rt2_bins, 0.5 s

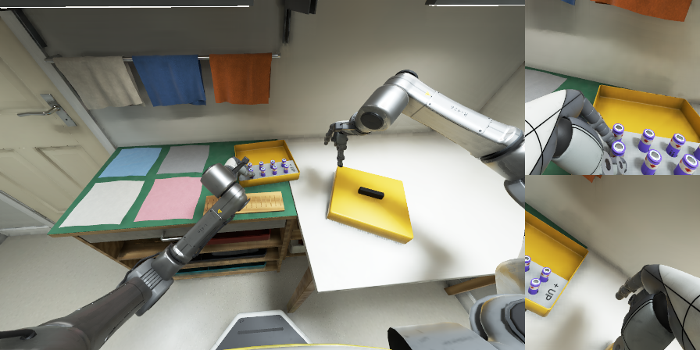R 612 -285 177, 0 0 -100, 100 0 0, 74, tips 9 -10 133, 17 112 134, 7 47 80, -11 44 71. L 645 12 66, 32 -61 -73, -89 -46 -1, 5, tips 16 -36 134, 17 -65 135, 7 -49 68, -11 -46 60. Base. Head -4 45. Camera 136 -7 563, 70 -4 -71, -6 -100 0

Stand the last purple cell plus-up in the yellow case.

0 128 128 128 128 128 128 74 128 128 128 128 128 128 128 128 128 128 128 128 128 128 128 128 128 128 238 127 139 131 127 116 132 128 128 128 128 128 128 128 128 128 128 128
